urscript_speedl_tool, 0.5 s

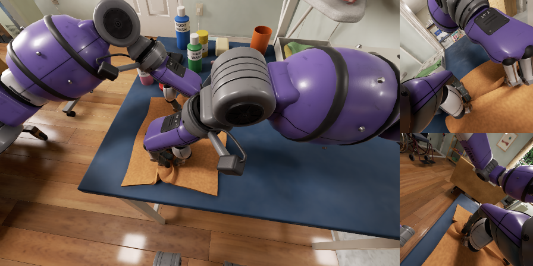R -57 336 155, 1 100 0, -99 1 14, 4, tips 15 38 123, 21 57 125, 4 56 124, -12 52 122. L -36 336 288, 0 100 -1, -99 0 15, 5, tips 16 -38 123, 21 -58 125, 4 -58 124, -13 -54 122. Base. Head 8 56. Camera 355, 0 83 56, 100 0 0

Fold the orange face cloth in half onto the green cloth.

speedl(in_tool([-0.001, 0.000, -0.025, 0.00, 0.00, 0.00]), a=5) # right
rq_move(255) # right
set_thumb([0.000, 0.000, 0.000]) # right
set_index([0.000, 0.000, 0.000]) # right
set_middle([0.000, 0.000, 0.000]) # right
set_ring([0.000, 0.000, 0.000]) # right
speedl(in_tool([0.000, 0.000, -0.026, 0.01, 0.00, -0.02]), a=5) # left
rq_move(255) # left
set_thumb([0.000, 0.000, 0.000]) # left
set_index([0.000, 0.000, 0.000]) # left
set_middle([0.000, 0.000, 0.000]) # left
set_ring([0.000, 0.000, 0.000]) # left
set_base([0.000, 0.000, 0.000])
set_head([0.00, 0.00])
